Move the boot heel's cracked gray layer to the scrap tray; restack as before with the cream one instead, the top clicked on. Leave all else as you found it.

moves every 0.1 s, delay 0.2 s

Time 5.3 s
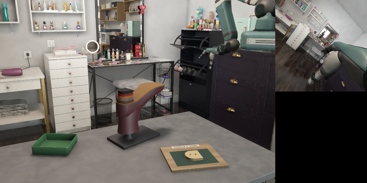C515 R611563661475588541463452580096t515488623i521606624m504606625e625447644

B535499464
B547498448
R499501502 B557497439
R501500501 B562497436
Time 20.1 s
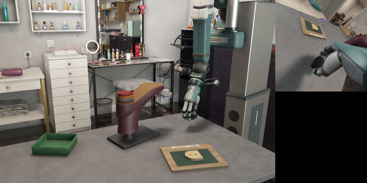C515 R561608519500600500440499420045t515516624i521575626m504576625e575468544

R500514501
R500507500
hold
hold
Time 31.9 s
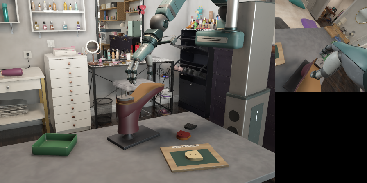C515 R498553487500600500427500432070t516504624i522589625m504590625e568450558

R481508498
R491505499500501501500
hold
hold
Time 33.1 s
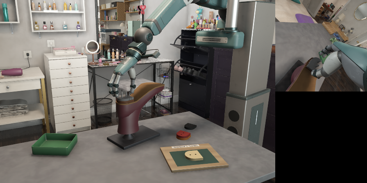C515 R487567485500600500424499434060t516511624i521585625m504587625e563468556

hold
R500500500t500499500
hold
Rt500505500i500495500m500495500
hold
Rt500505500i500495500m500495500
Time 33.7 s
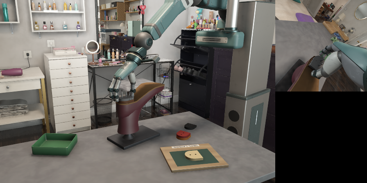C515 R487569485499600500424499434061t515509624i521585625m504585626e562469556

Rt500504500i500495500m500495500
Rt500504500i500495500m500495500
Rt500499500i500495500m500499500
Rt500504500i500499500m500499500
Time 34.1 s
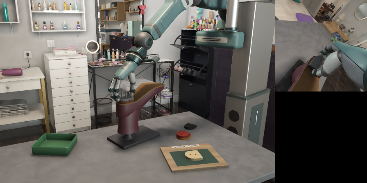C515 R487569485499600499424499434052t515513624i521580625m504580626e562469556

Rt501509499i500497499m500498499
R500498500t501514499i500495499m500496499
R500494500i500494499
R500489500t500513499i500492500m500494499
R500485500
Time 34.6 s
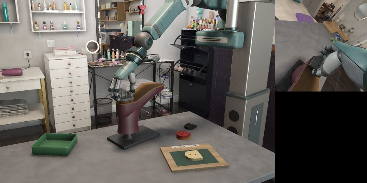C515 R487569485499600500424499434050t515514624i521578625m504579625e562469556

R501484500m500495499
R501483500i499493499
R500482500
R500478501
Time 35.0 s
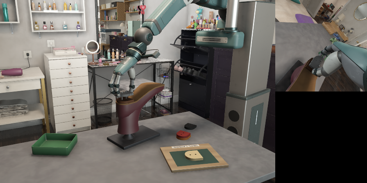C515 R487563485499600499424499434049t515514625i521578626m504579625e563464557

R500476501
R500478500
R501484500
R501491500
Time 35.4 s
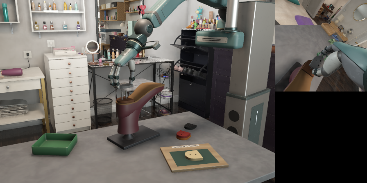C515 R486554485499600499424499434049t515514625i521578626m504579625e564458558

hold
hold
hold
B501500501
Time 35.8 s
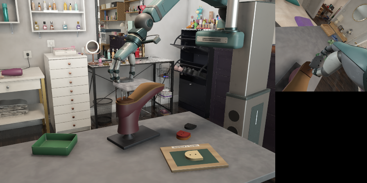C515 R487551485499600499424499434049t515514625i521578626m504579625e565456558

B505500503
B510500507
B515500512
B520500517
B526501521
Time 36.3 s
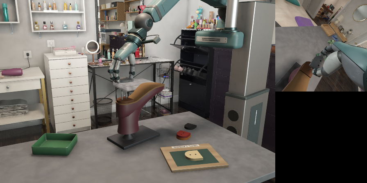C515 R486551485499600499426499433049t515514625i521578626m504579625e563456559

R500499500 B531501525
B536501527
B541501530
B545501535
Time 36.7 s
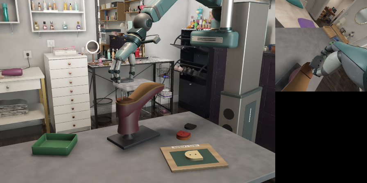C515 R487551484499600499430499428049t515514625i521578626m504579625e558456564

R500500500 B549502538
R501500500 B553502541
B557502544
B561503547
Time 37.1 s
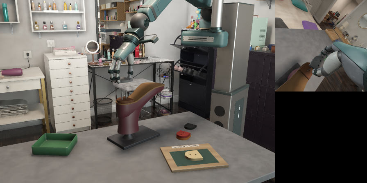C515 R487551483500600499437499422049t515514625i521578626m504579625e549456570

B565503550
B568503551
B570503553
B572504557
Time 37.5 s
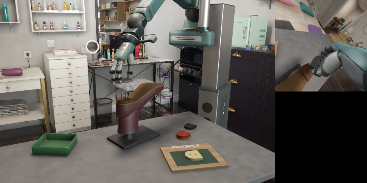C515 R486551483500600499450499413049t515514625i521578626m504579625e536456577

R501500499 B574504558
R501500499 B576504558
B577505559
B579505558
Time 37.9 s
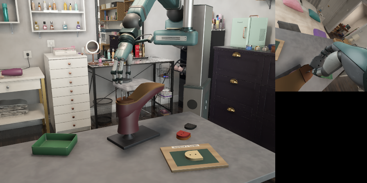C515 R487551481500600499464499407049t515514625i521578626m504579625e520456583

B580505557
B579505557
B579505560
B578505559
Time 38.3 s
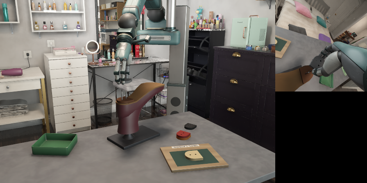C515 R486551480500600499480499402049t515514625i521578626m504579625e501456586

B577505558
B575505557
B573505557
B571505556
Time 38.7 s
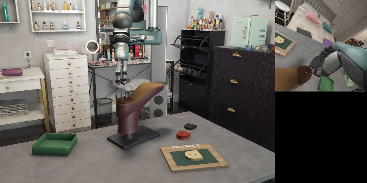C515 R486551479500600499497499400049t515514625i521578626m504579625e483456586

B569504552
B568504548
B565504546
B561503544
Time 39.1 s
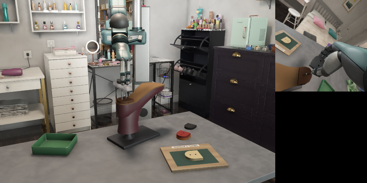C515 R488551478500600499514499401049t515514625i521578626m504579625e467456583

B557503540
B554502536
B550502534
R499500500 B545502530
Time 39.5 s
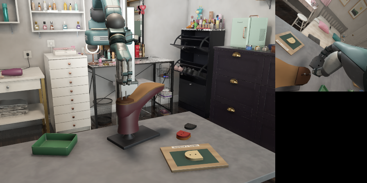C515 R489551478500600499528499404049t515514625i521578626m504579625e454456579

R500500500t499513498 B540501528
B536501522
B531501519
B526500516
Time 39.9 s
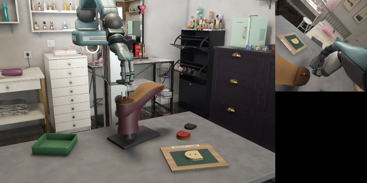C515 R489551477500600499538499407049t514514624i521578626m504579625e445456574

R500499500 B521500511
B516500509
B511500507
R500500501 B505500504
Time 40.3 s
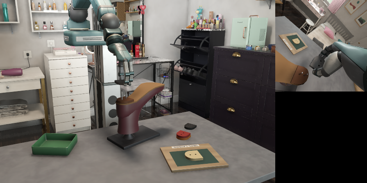C515 R488551476500600499542499409049t514514624i521578626m504579625e440456571

hold
hold
Rt501513499
hold
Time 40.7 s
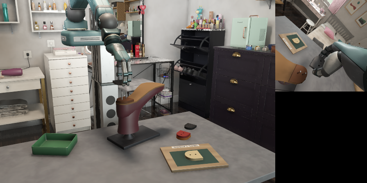C515 R487551476500600499542499409049t514514624i521578626m504579625e439456571

hold
hold
hold
hold
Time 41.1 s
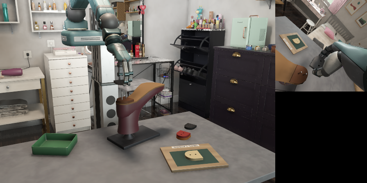C515 R488551476500600499542499409049t514514625i521578626m504579625e439456571

hold
R492503500500501500500
R483507499500502500500t502513499
R470513498500504500500
R460518498500506500500
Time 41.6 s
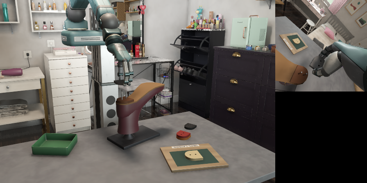C515 R486552476500600499541499409049t514514625i521578626m504579625e438456571

R453522498500507500500
R450524498500508500500
R448526498500508500500
R448527497500508500500
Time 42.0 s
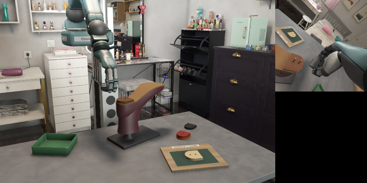C515 R467561475500600499532499405049t515514625i521578626m504579625e431456568

R449527497500508500500
R449529497500508500500
R450531497500507500500
R452532497500507500500
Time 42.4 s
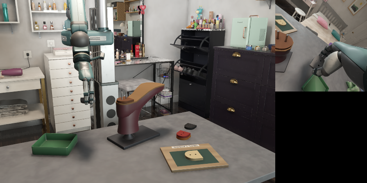C515 R449571474501600499522499403049t515514625i521578626m504579625e423460564

R454535498500507500500
R457537498500507500500
R464539499499506500500
R472538499499504500500
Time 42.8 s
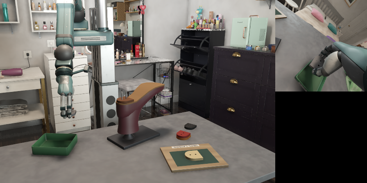C515 R428587472500600500511500401049t515514625i521578626m504579625e414470561

R483531499
R491522500500501500500
R497511500
hold
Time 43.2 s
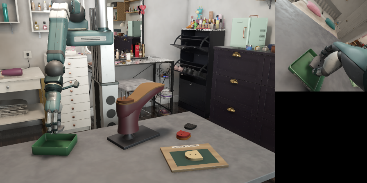C515 R420600472500600499506499400049t515514625i521578626m504579625e411481559

hold
hold
Rt500513498i500492499m501496500
R500501500
R500507502
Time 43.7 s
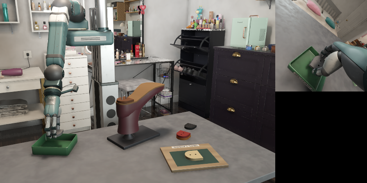C515 R420601472500600499506499400049t515514625i521578626m504579626e411482559

R500515503
R500523502
R499528501
R499524501
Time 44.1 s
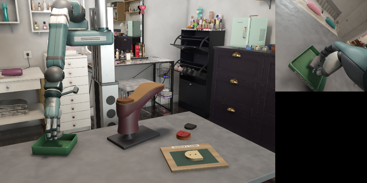C515 R420606472500600499506499400049t515514624i521578626m504579626e411487559

R500516501
R500507500
hold
hold
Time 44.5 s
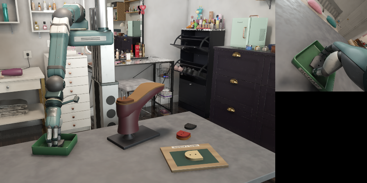C515 R420613473500600499506499400049t515514624i521578626m504579626e411495560

hold
Rt500506499i500496499m500498499
Rt500501500i500499500m500499500
R500498500t500498500i500502500m500502500
R500496500t500496500i500504500m500505500
R500490500t500495500i500507500m500507500
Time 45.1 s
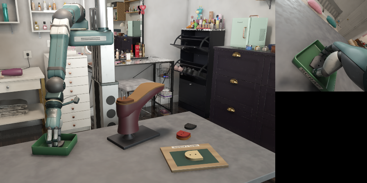C515 R420614473500600499506499400052t515512624i521579626m504580626e410495560

R500482501m500504500
R501470501t500498500i500503500
R502461502m500500499
R505452503500499500500t501501500
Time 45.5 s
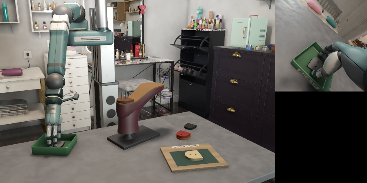C515 R420607473500600499506499400062t515508624i522585626m504586626e411487559

R508447505
R510443506501498500500
R510443507501498500500
R510443507500498500500m500499500
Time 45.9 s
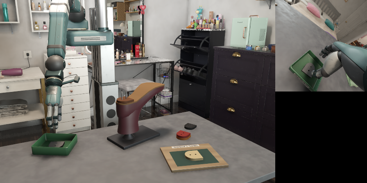C515 R423585474500600499508499400062t515509624i522585626m504585625e412467561

R511444508500498500500
R514445510501497500500
R518447511501497500500
R522454514501496500500
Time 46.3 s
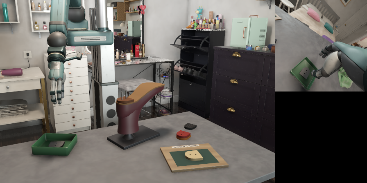C515 R427562478500600498511498401061t515509624i522585626m504585625e414447568

R524464516501496500500
R522478515501496500500
R518489511500497500500
R511497506500498500500
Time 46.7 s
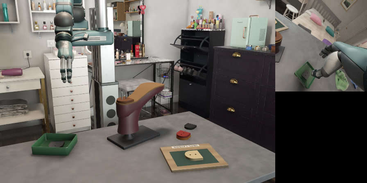C515 R436547484500600499517499401061t515509624i522585626m504585625e417435576

hold
hold
hold
B499500499
B496500497
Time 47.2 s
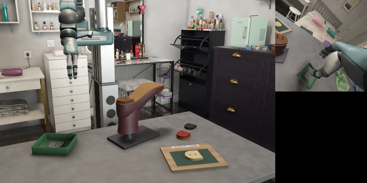C515 R439546485500600499518499402061t515509624i522585626m504585625e418434577

B492500494
B487500490
B482500487
B477500484
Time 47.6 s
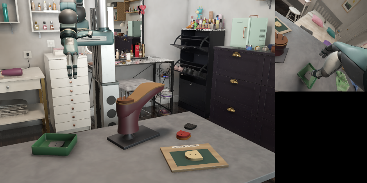C515 R439546486500600499517499401061t515509624i522585626m504585625e419434578

B473500481
R500500501 B469501477
B465501473
R499500500 B460501471
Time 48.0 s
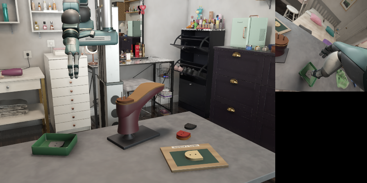C515 R440546489500600499512499401061t515509624i522585626m504585625e425434582

B456501469
B453501465
B449502462
B446502460
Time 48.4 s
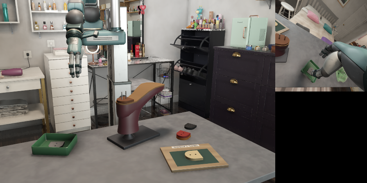C515 R441546494500600499504499400061t515509624i522585626m504585625e435434588

B442502457
B439502456
B436503452
R499499501 B434503451
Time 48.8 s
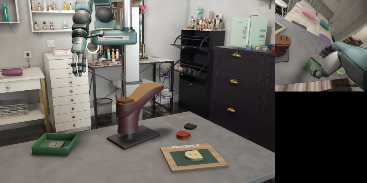C515 R444546500500600499492499400061t515509624i522585626m504585625e450434595

B431503449
R500500500 B428504448
B427504446
B425504447
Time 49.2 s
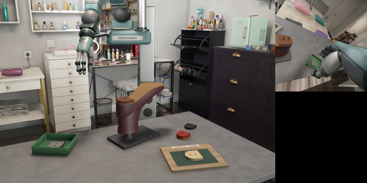C515 R448546508500600499477499403061t515509624i522585626m504585625e467434601

B423504448
B421505445
B422505444
B422505443
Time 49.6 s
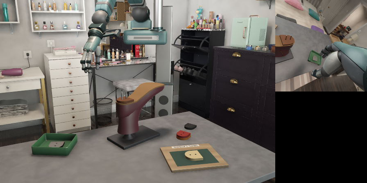C515 R454546515500600499462499407061t515509624i522585626m504585625e489434604

B421505443
B421505443
B421505442
B422505442
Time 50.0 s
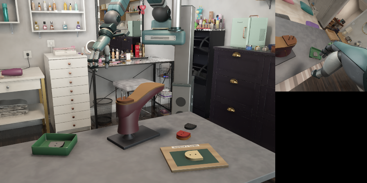C515 R462546522500600499447499415061t515509624i522585626m504585625e511434603

B422505443
B423505445
R500500500 B424504447
B425504449
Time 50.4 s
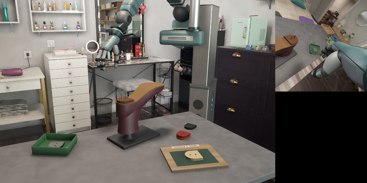C515 R471546528499600499432499427061t515509624i522585626m504585625e532434599

B427504449
B429504450
B431503454
R500500500 B434503456
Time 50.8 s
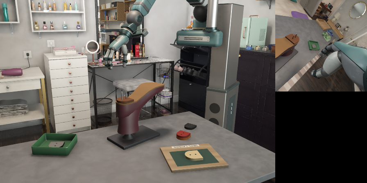C515 R479546531499600499422499437061t515509624i522585626m504585625e551434592

B437503457
B440502458
B443502461
B446502463
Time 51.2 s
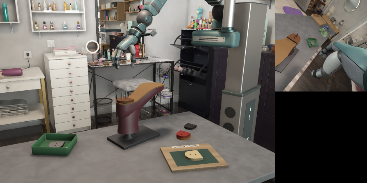C515 R487546533499600499414499449061t515509624i522585626m504585625e567434583

R500500500 B450502465
B453501469
B457501472
R500500500 B461501474
